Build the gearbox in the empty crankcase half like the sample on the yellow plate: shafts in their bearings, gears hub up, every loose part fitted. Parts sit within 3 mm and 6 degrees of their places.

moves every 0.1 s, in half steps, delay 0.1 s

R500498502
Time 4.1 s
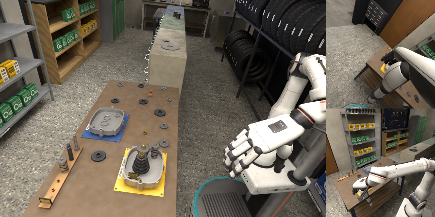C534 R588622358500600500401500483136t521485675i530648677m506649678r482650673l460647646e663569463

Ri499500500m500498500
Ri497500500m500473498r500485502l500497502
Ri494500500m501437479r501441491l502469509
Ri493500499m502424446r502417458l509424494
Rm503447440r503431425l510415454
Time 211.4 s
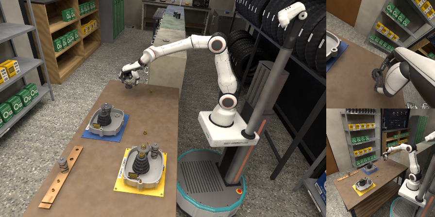C534 R453674569495600502404495527011t524542655i526584657m510564590r486561580l468559573e585576539

R473470404
R473470404
R473472404
R473474402
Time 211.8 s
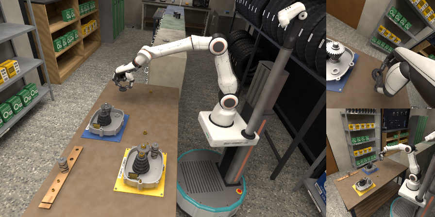C534 R447668547496600501404495527011t524542655i526584657m510564590r486561580l468559573e583577533

R473478402
R473478400
R471480400
R471484402
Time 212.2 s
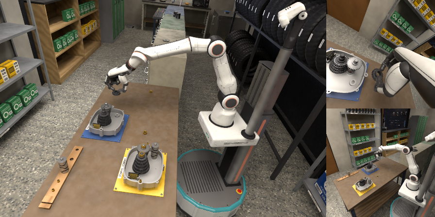C534 R440664525496600501404496527011t524542655i526584657m510564590r486561580l468559573e578579527

R473488402
R473492400
R471498400
R476506412
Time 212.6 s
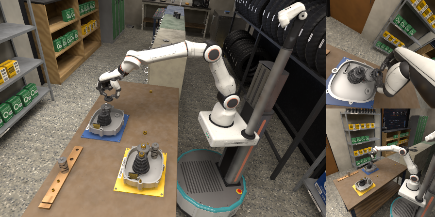C534 R433663502496600501404496526011t524542655i526584657m510564590r486561580l468559573e570585519

R482510430
R490506462
hold
R502496504498500502500
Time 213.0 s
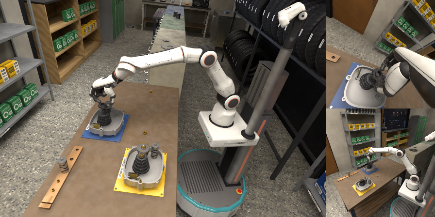C534 R430665492496600502404496526011t524542655i526584657m510564590r486561580l468559573e566589515

hold
hold
hold
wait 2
R502496506
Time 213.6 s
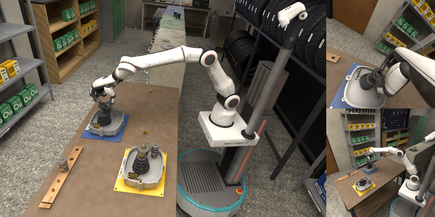C534 R430665492496600501404495526011t524542655i526584657m510564590r486561580l468559573e567588515

hold
hold
hold
R502506502
R504516502498500498500
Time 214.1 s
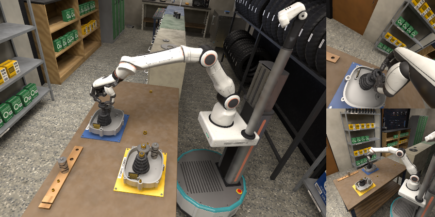C534 R430665493495600501404495526011t524542655i526584657m510564590r486561580l468559573e567588516

R504518502
R502514502
R502518502
R502522502
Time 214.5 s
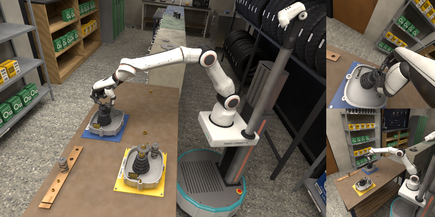C534 R431669493497600500404497526011t524542655i526584657m510564590r486561580l468559573e566589516

R502524502
R502524502
R502522500
R502514500
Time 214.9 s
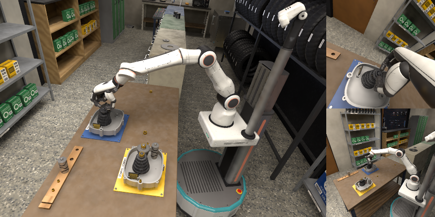C534 R431675493497600500404497526011t524542655i526584657m510564590r486561580l468559573e565590515

R502504500
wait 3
Rt501512496i502489495
R502498502t500504499i500496499
R502496502t500499500i500501500
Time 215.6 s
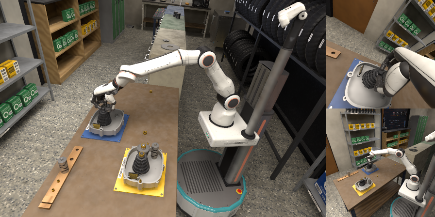C534 R431676493497600500404497526011t524542655i525584657m510564590r486561580l468559573e565590515

R502494502t500498500
R502486502t500497500i500503500
R502474502t500496500i499508500m500499504r500499502l500499502
R510464500t500493499i499511499m500499508r500498506l501498505
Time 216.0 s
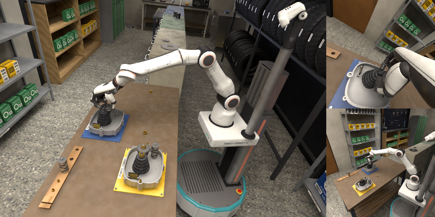C534 R431674493496600500404497526015t524539655i525588657m510563591r486561580l468558573e565589515

R522456500t500496499m499500508r500498505
R544464498t500499500m499500509r500496506l502497505
R566476496t500502500i499501500m500499508r500497505l502497504
R584496494502500500500m500499506r500498505l501498504
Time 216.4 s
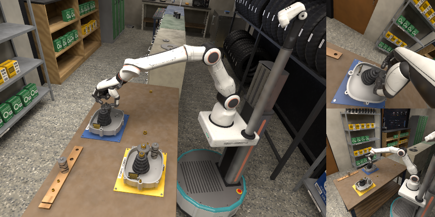C534 R440667492496600500404496527022t524536655i524596656m509562603r486556588l470554580e574583517

R592512491
R596526491r500500503l500501502
R600536493r500501502
R596540493r500501502l501501502
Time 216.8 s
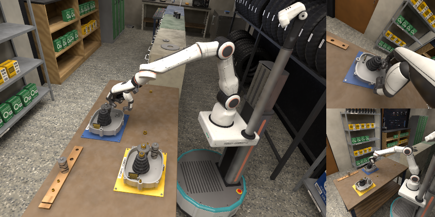C534 R460671490495600501404495526021t524537654i524597656m509562605r486556592l470555583e590575519

R594546491
R592550491l500501501
R592552493500500498500
R590556493
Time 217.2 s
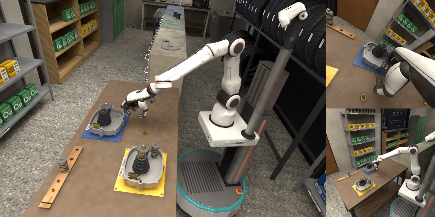C534 R481682488495600501404495527021t524537654i524597656m509562605r486557593l470556584e601571522

R582558494
R570556496502500498500
R556548498
R532528498500500498500
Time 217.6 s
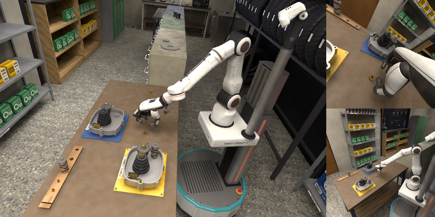C534 R496694487495600502404494527021t524537654i524597656m509562605r486557593l469556584e606570522

R510510500
hold
R500498502
hold
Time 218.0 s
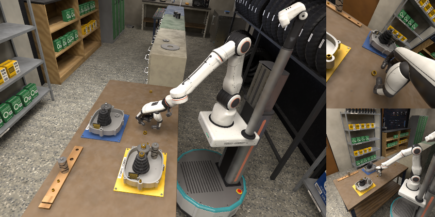C534 R497695486495600502404495527021t524537654i524597656m509562605r486557593l469556584e606570522

hold
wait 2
R500500500
hold
hold
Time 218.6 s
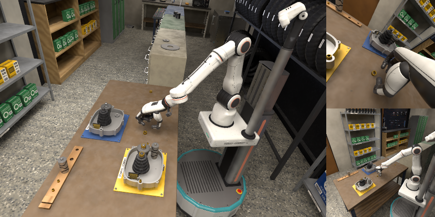C534 R497695486496600502404495527021t524537654i524597656m509562605r486557593l469556584e606570522

hold
R490510500t500501500i500499500
R480522500t500504499i500496499m500500499r500500499l501500499
R482528500t500501500i500499500m500500501r500500501l501500500
R488526500t500504499i500496499m500500498r500500498l501500499
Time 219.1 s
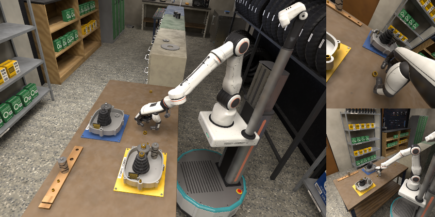C534 R494699486496600502404496527018t524539654i524595656m509561605r486557593l470556584e601571520

R496526500t500500501i500499500m500500501r500500501l500500501
R500524500t500501500i500498500m500501500r500501500l500500499
R502518502t500499501i500501501m500500502r500500501l500500501
R502514502
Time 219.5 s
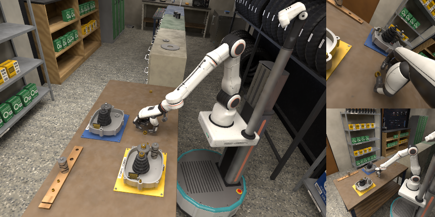C534 R493705486496600502404496527016t524540654i524593656m509562605r486557593l470556584e597572518

Rt500499500
hold
hold
hold
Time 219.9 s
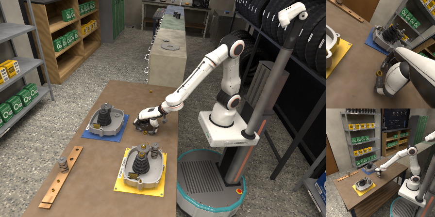C534 R493706486496600502404496527017t524539655i524594657m509561606r486557594l470556585e597573518

Rt500503500i500497500
Rt500505500i500494500
hold
Ri501494499
Ri501494499
Rt501501500i501495500
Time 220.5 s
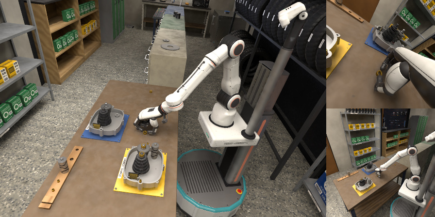C534 R493706486496600502404496527009t524544655i525587657m509561606r486557594l470556585e597573518

Rt500503500i500495500
Rt500504500i500495500
Rt500499500i500499500
Rt501503498i501496498m500501498r500500499l500500499
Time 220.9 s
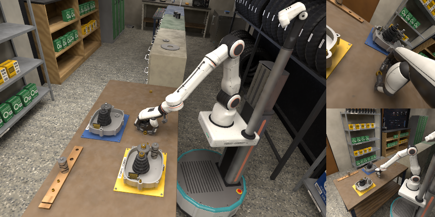C534 R493706486496600502404495527006t524545655i525583657m509561606r486557594l470556585e597573518

Rm500500496r500501497l500500497
Rt501505498i501495498m500500496r500500496l501500496
Rt500506498m500500496r500500496l501501497
Rm500500496r500501496l500501497
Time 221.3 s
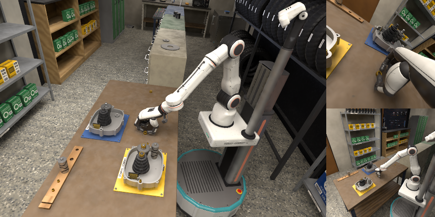C534 R493706486496600502404495527006t525545654i526583657m509562602r486557590l470556581e597573518

Rt501507498i501494497m500500496
Ri501493497r499501497l500501498
R500492502t501508497m500501497r499501497l501501498
R498484502
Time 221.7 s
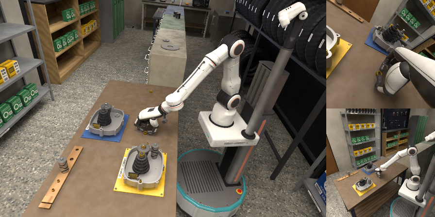C534 R493706486496600502404496527006t525545655i526583657m509562597r486558586l469557578e597573518

R494474502t500509497i501491496m500501498r500501498l501500498
R490468502t501510496m500500498r500501498
R484464504t501511496i502490495m500500498r500501498l500500498
R476460504
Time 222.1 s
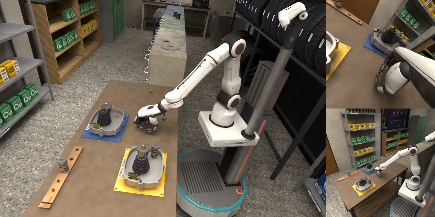C534 R492700486496600502404495527006t524546655i525583657m509563594r486559584l470558576e600572519

R466454506t501512495i502488494m500501498r500501498l500501498
R460454506
R452452506t501513494i502487493m500501497r500501498
R444448506
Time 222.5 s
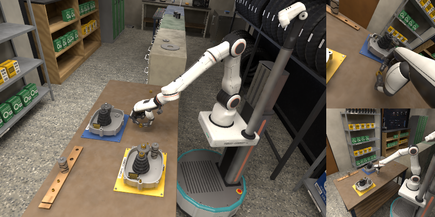C534 R483691487496600501404496527006t524546655i525583658m509564592r486560582l469559574e598572520

R436446508m500500498r499501498l500501499
R428446510
R422448508
R416448510
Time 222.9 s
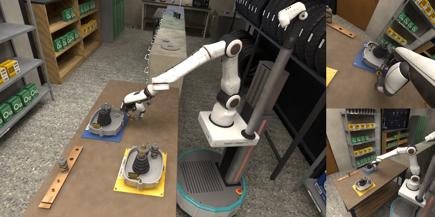C534 R468679489496600501404496527006t524546655i525583657m509564590r485561580l468560573e591574519

R414450510
R412454510
R410462511
R408468513
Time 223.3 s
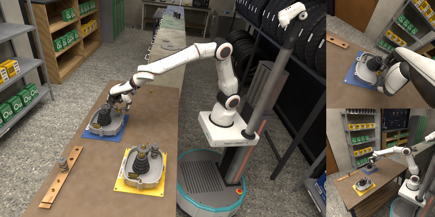C534 R448669491497600502404496526006t524546655i525583657m509564590r485561580l468560573e578581517

R418482510
R434496508
R462500504
hold
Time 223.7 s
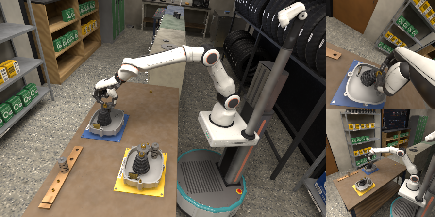C534 R431667493497600502404497526006t524546655i525583657m509564590r485561580l468560573e566589515

R502496502
hold
hold
R502506502
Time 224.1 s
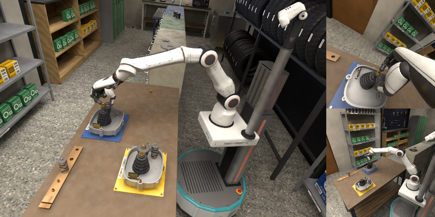C534 R431667493495600502404495526006t524546655i525583657m509564590r485561580l468560573e567588515

R500512502
R500514502
R502512502
R502516502
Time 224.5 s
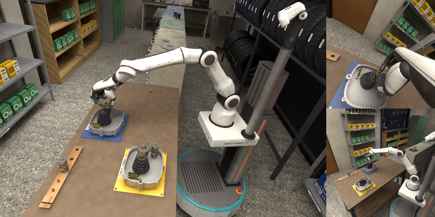C534 R431670493495600502404495526006t524546655i525583657m509564590r485561580l468560573e566589515

R502518502
R502516502
R502508502
R502504502
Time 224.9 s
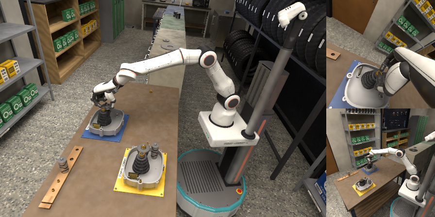C534 R431673493495600502404495526006t524546655i525583657m509564590r485561580l468560573e566589515

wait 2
Rt500507498i501493497
R502498502t499500500i500499500
Rt500499500i500501500
R500494502t500498500i500502500
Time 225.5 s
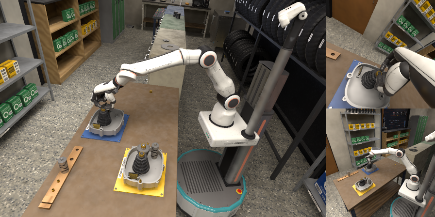C534 R431673493495600502404495526007t524545655i525583658m509564590r485561580l468560573e566589515

R502486502t500497500i499503500
R504476504t500497500i499504500
R510468516t500492500i499510499m500499506r500497504l501498503
R520468534500498500500t500495499m500498510r501497505l500499505
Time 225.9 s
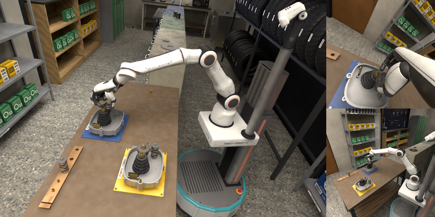C534 R431670493495600502404495526012t524542655i525587657m509564590r485561580l468560573e567588516

R530478554t500498499m500498511r500498509l501497507
R538490566500496498500t500501500i500501500m500500508r500499507l500500505
R546500578500496498500m500500505r500499506l501500502
R550504586498496498500t500501500m500500503r500500503l501500502
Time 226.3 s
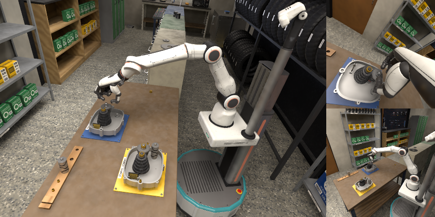C534 R438667505495600502403495524018t524538655i524594657m509562602r486557590l469557581e576581522

R553510592498496498500r500500503
R553512594500496500500m500500501l500500502
R555516592500496500500l500499502
R555516592500496498500r500500501
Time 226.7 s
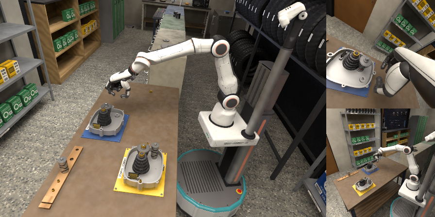C534 R449669525495600501402495521017t524539654i524594657m509561605r486557593l469557583e587575529

R553518592500496498500l501499501
R553520590500494498500l501499501
R553522590
R553522592502496498500
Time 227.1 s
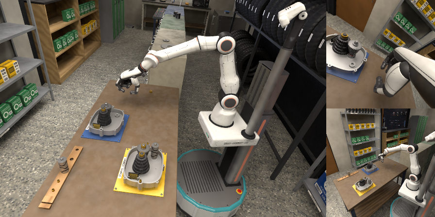C534 R461673546495600500402495517017t524539654i524594657m509561605r486557594l470556584e595572534

R553522590502494498500
R553524590500496500500
R550524588500496500500
R550524588500494498500
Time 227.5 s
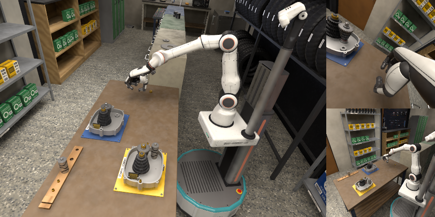C534 R472679566495600500401495514017t524539654i524594657m509561605r486557594l470555584e599572538

R550526588
R551530590502496500500
R551530590502494500500
R550530588
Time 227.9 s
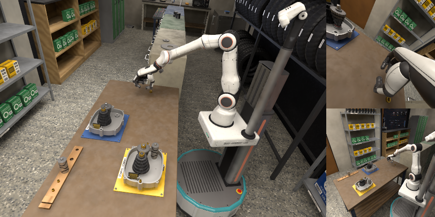C534 R483685586495600500401495510017t524539654i524594657m509561605r486557594l470555584e599572543

R550532588500496498500
R548532586500496500500
R544530578502496500500
R536526562
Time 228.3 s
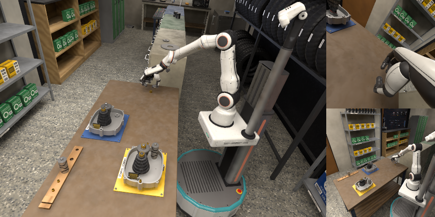C534 R494692605495600500400495507017t524539654i524594657m509561605r486557594l470555584e597574551

R520516534502498498500
R508504510
hold
hold
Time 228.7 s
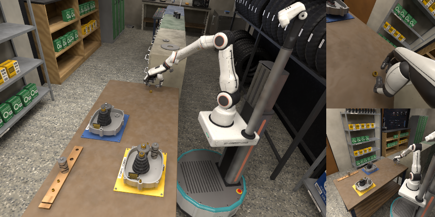C534 R498695612495600500400495506017t524539654i524594657m509561605r486557594l470555584e596575554

hold
hold
hold
R500498496
hold
